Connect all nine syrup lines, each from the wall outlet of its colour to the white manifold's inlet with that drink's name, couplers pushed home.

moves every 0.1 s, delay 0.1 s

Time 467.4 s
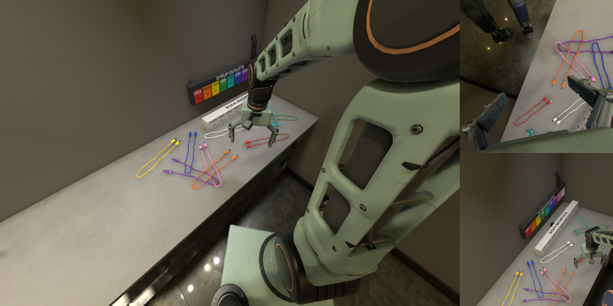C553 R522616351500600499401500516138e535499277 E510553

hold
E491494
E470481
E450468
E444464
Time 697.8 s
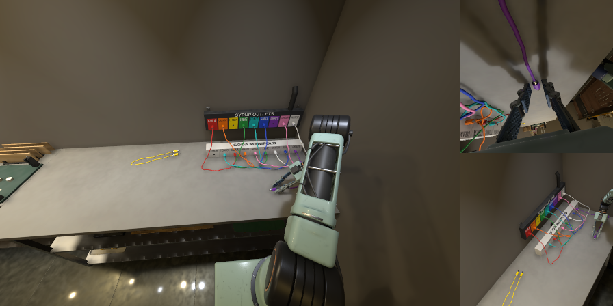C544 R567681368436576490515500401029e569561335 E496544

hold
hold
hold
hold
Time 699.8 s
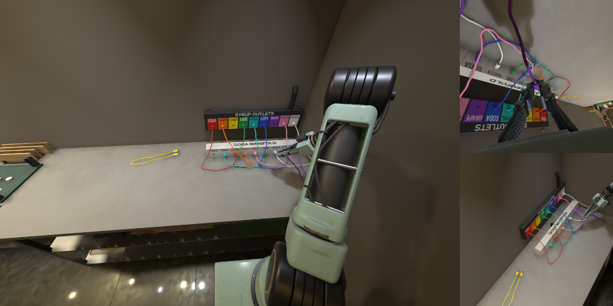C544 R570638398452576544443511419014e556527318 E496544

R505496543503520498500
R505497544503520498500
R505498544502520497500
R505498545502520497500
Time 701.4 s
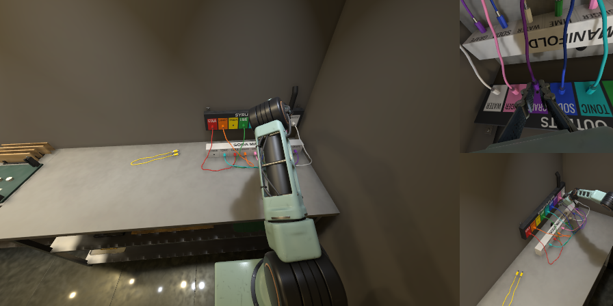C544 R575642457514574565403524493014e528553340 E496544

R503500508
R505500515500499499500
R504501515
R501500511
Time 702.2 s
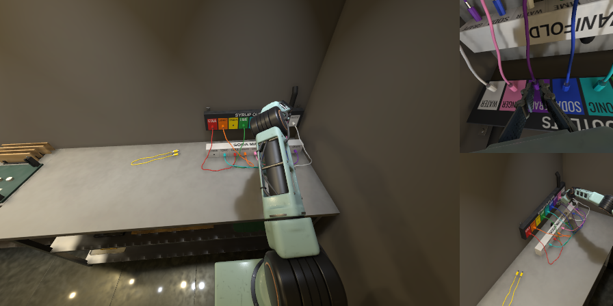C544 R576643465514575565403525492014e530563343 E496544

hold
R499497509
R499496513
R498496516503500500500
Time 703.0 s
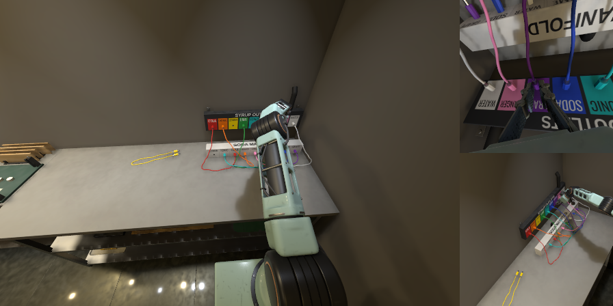C544 R576643468514576564403524493014e532567346 E496544

R498496520506499499500
R498496517
hold
hold
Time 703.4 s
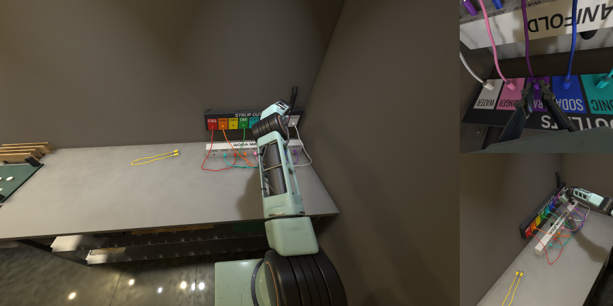C544 R576643469514575564403524492014e532568346 E496544

R498498515507500500500
R498499513
R499500508504501500500
R499500503501501499500
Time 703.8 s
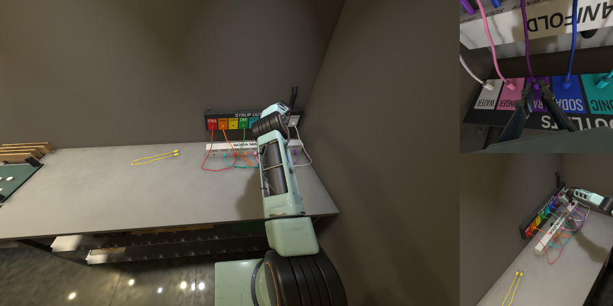C544 R575643468514573566403524494014e531566345 E496544

R499500500
R500500498500501500500
hold
hold
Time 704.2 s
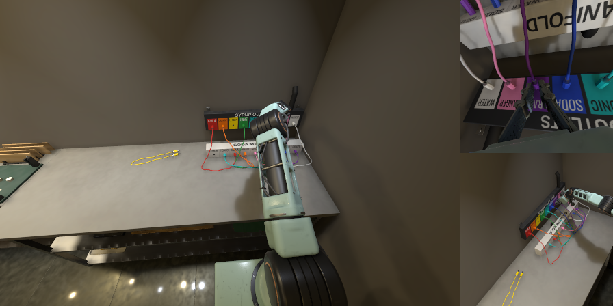C544 R575643467515573566403525495014e530565344 E496544

R500500498500500500515
hold
hold
hold
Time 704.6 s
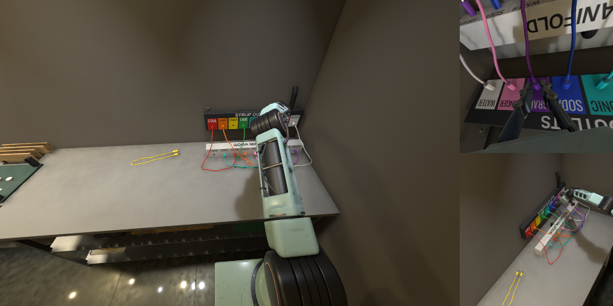C544 R575643467515573566403525495030e530564344 E496544

R500499499
R498492490500501501500e491488496
R495485481500503501500e483474490
R486483472500506502500
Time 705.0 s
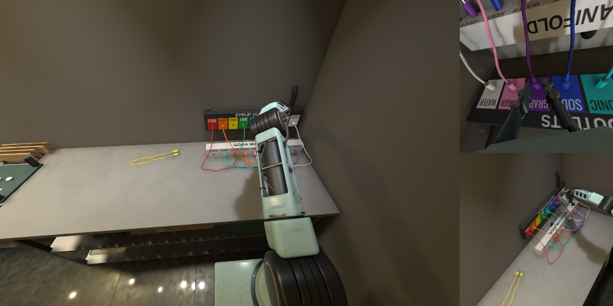C544 R575640464515573566403524496029e526558341 E496544

R476488467500509503500
R466497466501511504500
R460504468501512504500
R458508470501513504500
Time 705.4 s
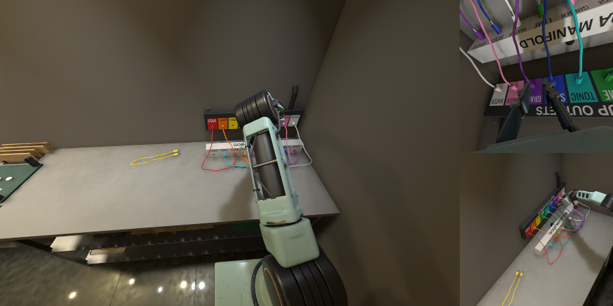C544 R563636451520573565402519509029e512545333 E496544

R458509471502514504500e446500480
R457508470502514505500e442507477
R457508470502514505500
R457508471502514504500
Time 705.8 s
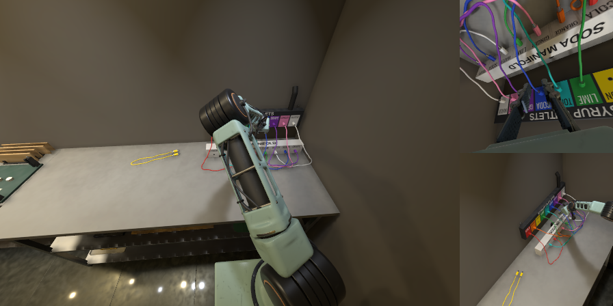C544 R545639438528573563405512529029e489546323 E496544

R457508471502513503500
R456508470503513503500
R459507471503514503500
R459507472503513503500
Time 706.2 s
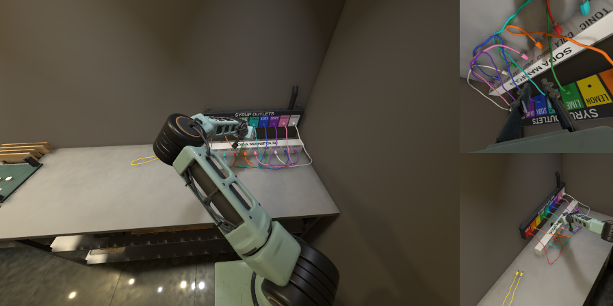C544 R527643425536572559412506547029e465558307 E496544

R462506474503512502500e461542462
R470505480503510502500e473535471
R478505486502507502500e483525479
R490503493501504501500e492513489
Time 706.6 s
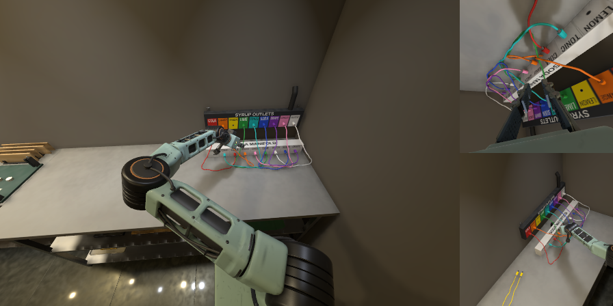C544 R512645415543571556421500561029e453572294 E496544

hold
R500500500
hold
hold
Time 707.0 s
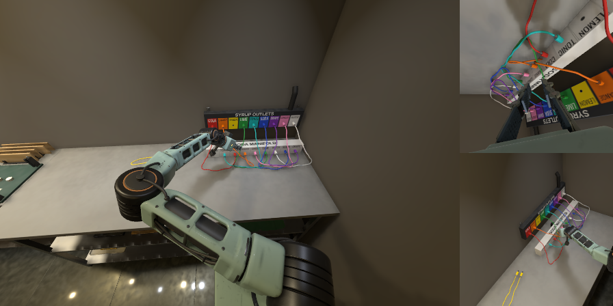C544 R511645413544570555422500563029e452573293 E496544

B500502500
B500506500
B500511500
R499500500 B500515500
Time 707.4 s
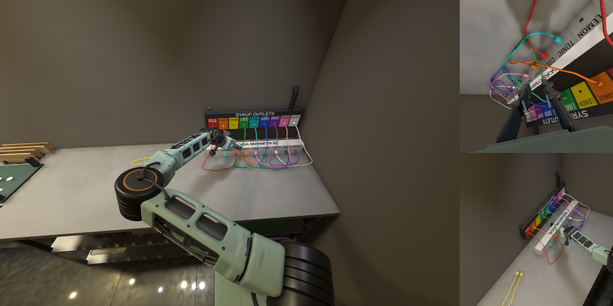C544 R511645413544571555422500563029e452573293 E496544

B500518500
B500521500
B500525500
B500529500
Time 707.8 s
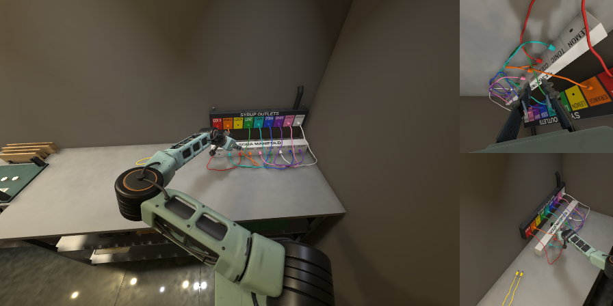C544 R510645413544571555422500563029e451573293 E496544

B500531500
B500533500
B500535500
B500536500
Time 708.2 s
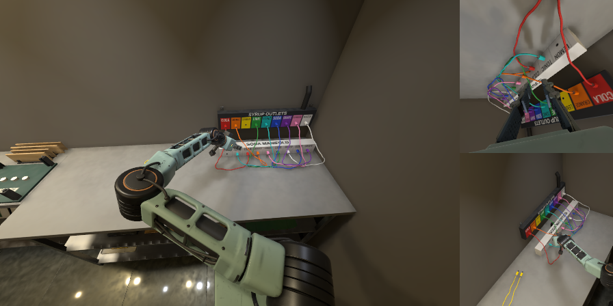C544 R510645413544571555422500563029e452573293 E496544

B500538500
B500539500
B500538500
B500537500
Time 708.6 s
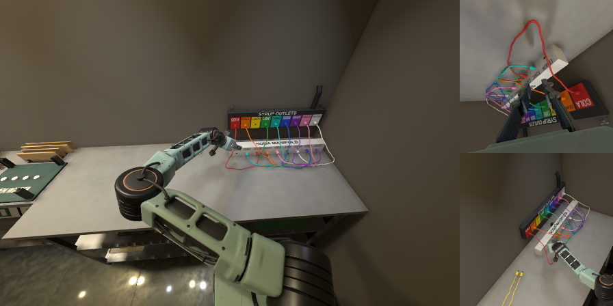C544 R511645413544571555422500563029e452573293 E496544

B500536500
B500536500
B500533500
B500531500
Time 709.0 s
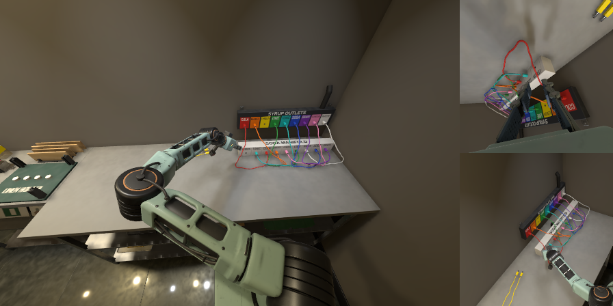C544 R511645413544571555422500563029e452573293 E496544

B500528500
B500526500
B500522500
B500518499
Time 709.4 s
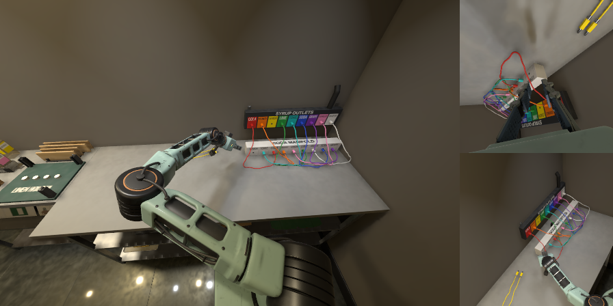C544 R511645413544571555422500563029e452573293 E496544

B500515499
B500511500
B500506501
hold
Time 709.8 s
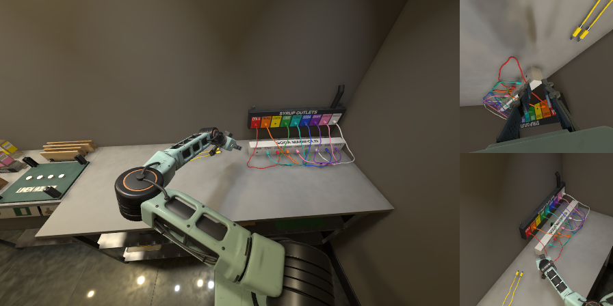C544 R511645413544571555422500563029e452573293 E496544

hold
hold
hold
R499501501
R492504507
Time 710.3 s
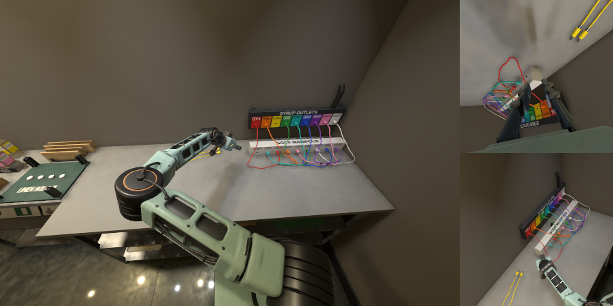C544 R510645413544571555422500563029e452574293 E496544

R484509513
R477514520
R472518525
R469520528
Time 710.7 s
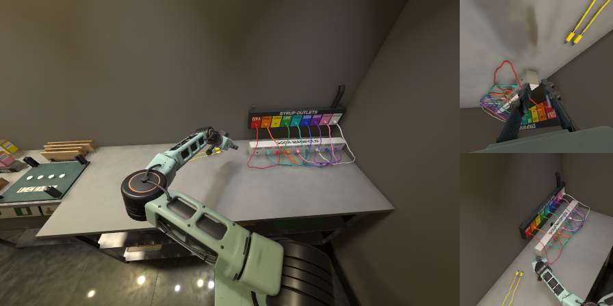C544 R503650420545571555422500563029e453583298 E496544

R467520529
R467520529
R467520530
R469520528
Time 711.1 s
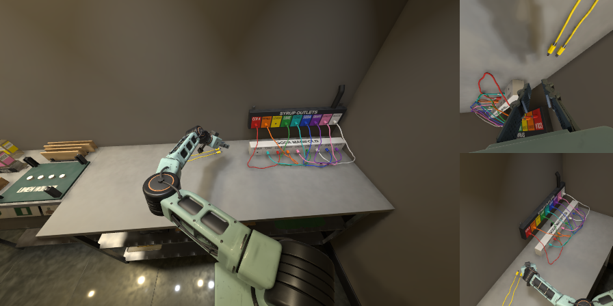C544 R489659432545571554423501563029e459595308 E496544

R473519524
R482517517
R490515510
R495509504
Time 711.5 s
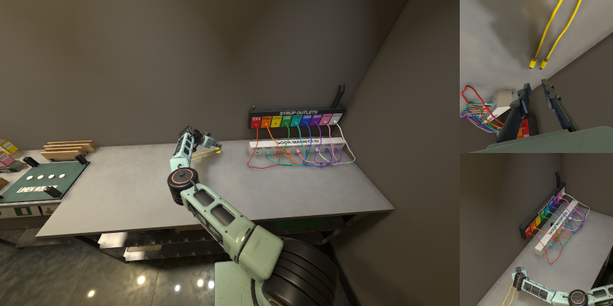C544 R480668440545571554423501563029e468602318 E496544

hold
hold
R500499500500499500500
hold
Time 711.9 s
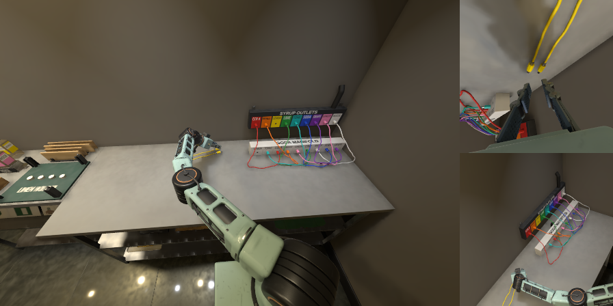C544 R479669441544571555422500563029e468602318 E496544

hold
R501512499
R501523497500499500500e501516497
R501525497
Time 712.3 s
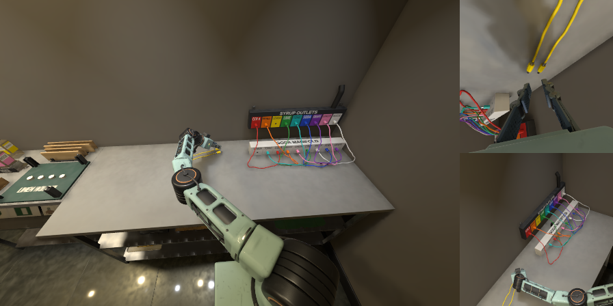C544 R479673440544571555422500562029e468605318 E496544

R501521498
R501518500
R500515500
R499508500
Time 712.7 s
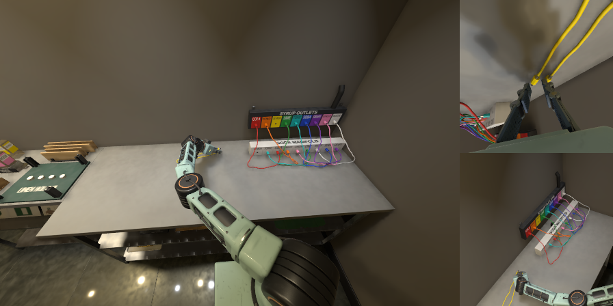C544 R479682440544571555421500562029e470610318 E496544

hold
hold
R501500500500500500470
hold
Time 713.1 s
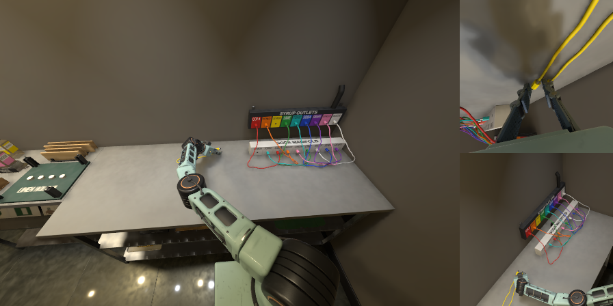C544 R479683440544571555421500562029e470611318 E496544

hold
R499500500
hold
hold
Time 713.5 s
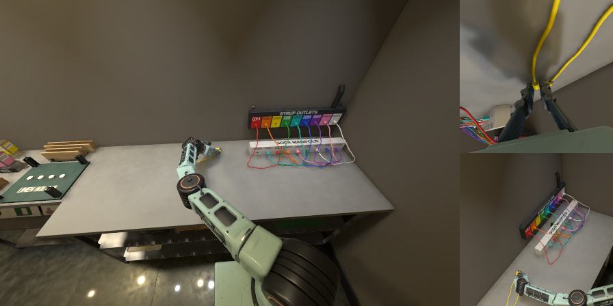C544 R479683439544571555421500562015e470611318 E496544

hold
hold
R501486500500499500500
R502472499
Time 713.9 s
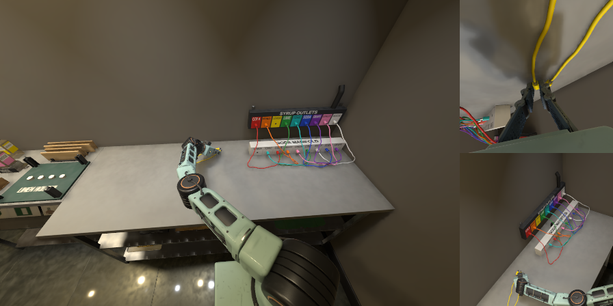C544 R479683439544571555421500562014e469609317 E496544

R510461495499497501500
R521458491497496502500
R530458486496495503500e482453486
R535461484495495503500
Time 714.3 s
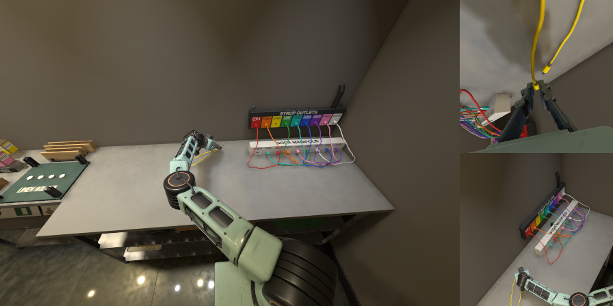C544 R485665437539573556418499557014e461592311 E496544

R537464483494494502500
R538464483494494502500e506445499
R538463483494494502500e512446500
R538463483494494502500e517447501
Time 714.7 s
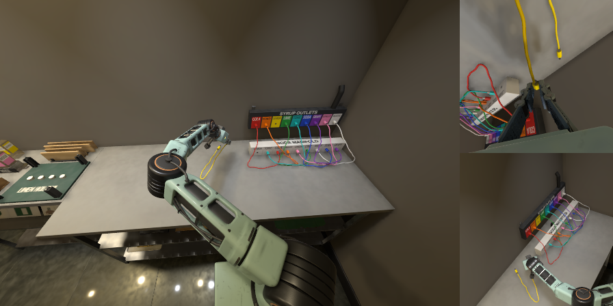C544 R501649430530579554413499549014e462568309 E496544

R538463484494494503500e522449502
R538462484493494503500
R537462484493494502500
R537463484494494502500
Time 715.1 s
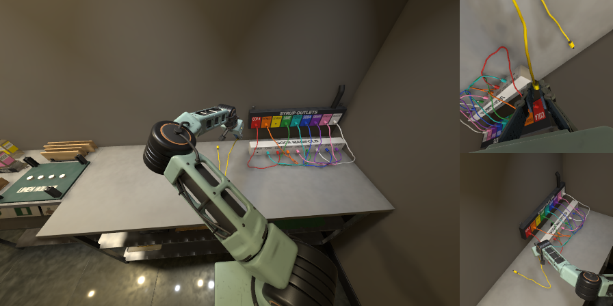C544 R517632423521584549409500540014e473546309 E496544

R537463484494494502500
R537462484494494502500e528470499
R537462484494494501500e527475499
R536463484494494501500e529477500
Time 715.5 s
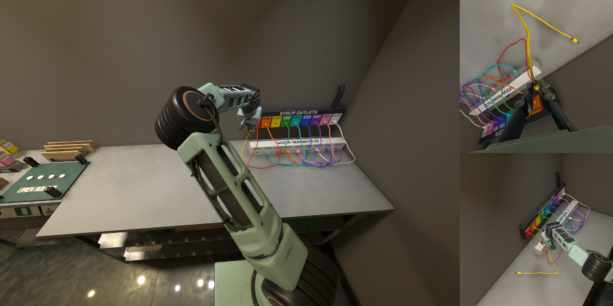C544 R533615417514589544405500532014e486532309 E496544

R537462484494494502500e530479501
R537462484494494502500
R537462484494494501500
R537462484493494501500
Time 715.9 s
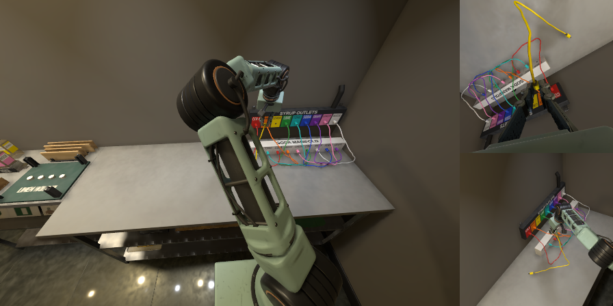C544 R549599410508593537403500523014e499523309 E496544

R537462484493493501500
R537463485494493501500e530494507
R537464486495493501500
R539468489496493500500
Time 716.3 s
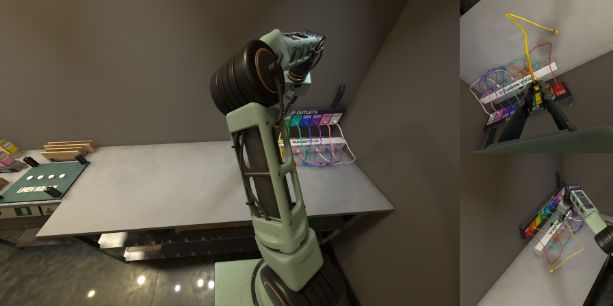C544 R565582403504596529401500512014e513520311 E496544

R542481500499492500500
R540498512503491500500
R527520525507492499500e518511515
R513536532511494499500e504511512
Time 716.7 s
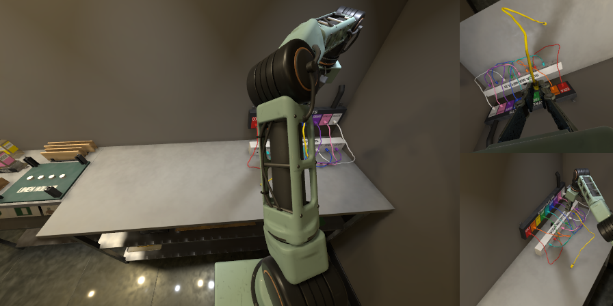C544 R582577405499596529400500500014e526523318 E496544

R502543534512497499500e497509510
R498544533512498500500e496509509
R497545533512498500500e498511511
R496547534512498500500e501513512
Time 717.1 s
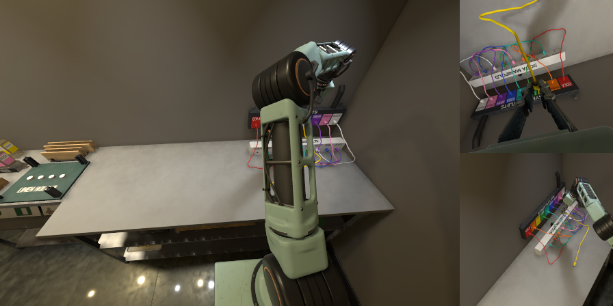C544 R583595419497590544400500494014e526528323 E496544

R496546533511499500500e504516514
R497545533511499500500e507518515
R497546533512498501500e510520516
R496546533512498501500e512522517
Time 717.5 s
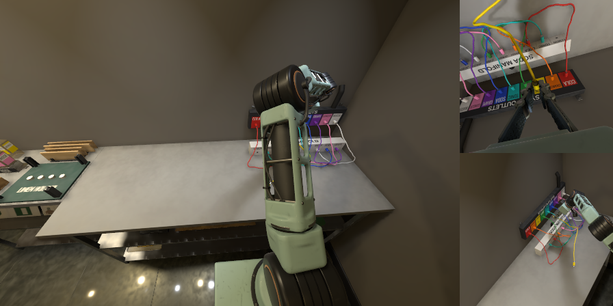C544 R582615433495581558400500491014e530536330 E496544

R497544532511499501500e513525517
R497542531509499500500e513529518
R497539531507499500500e513533518
R496533530504499500500e512534517
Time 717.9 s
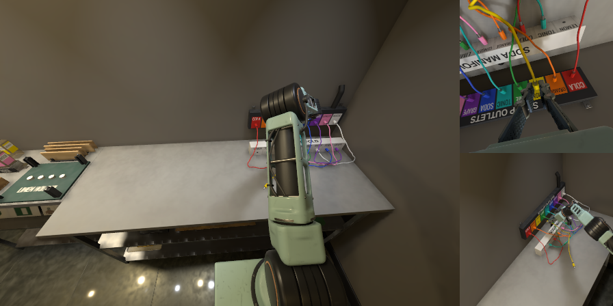C544 R581634447492572569401500488014e536548337 E496544

R496526525502499500500e508531513
R497519520
R497510511
hold
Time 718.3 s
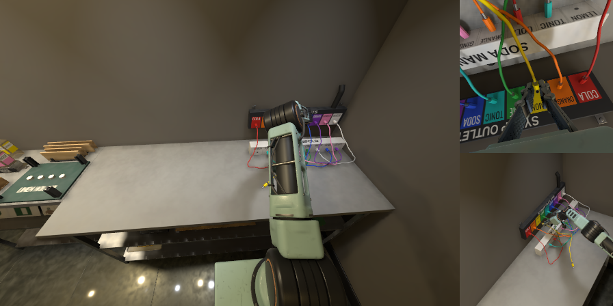C544 R580643457490570571401500487014e539559342 E496544

R499500500
hold
R500500501
R502498507500499500500
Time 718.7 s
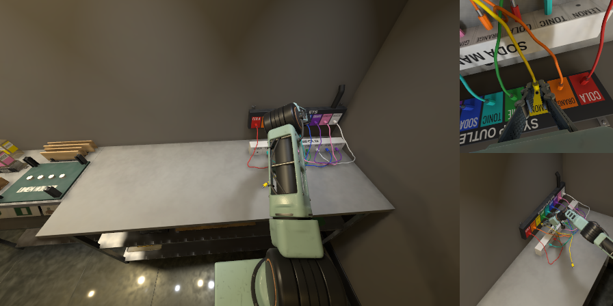C544 R580644457491570571401500487014e539559342 E496544

R504496513
R503497514500499500500
R500499511
R499499510501500500500
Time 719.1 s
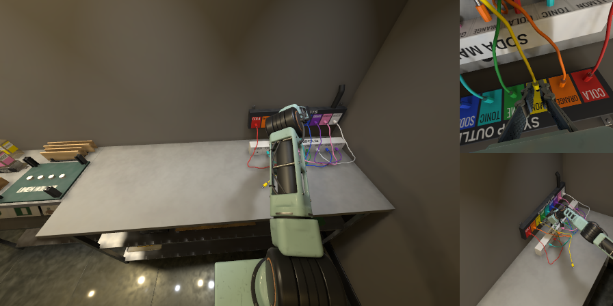C544 R581642462490570570401500485014e542564343 E496544

R499500510
R499499507501500500500
hold
hold
